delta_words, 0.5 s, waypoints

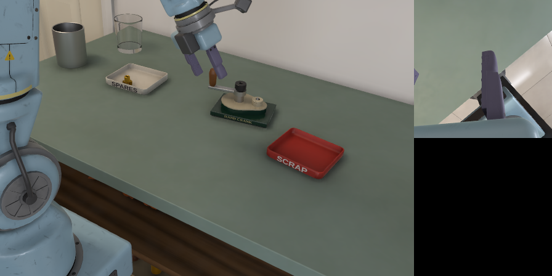R 40 320 701, 46 88 -6, 52 -33 -79, 72. Base. Camera 527, 3 55 83, 100 -6 0

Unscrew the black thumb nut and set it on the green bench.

R left 1 away 1 tipaway 0 B500479500
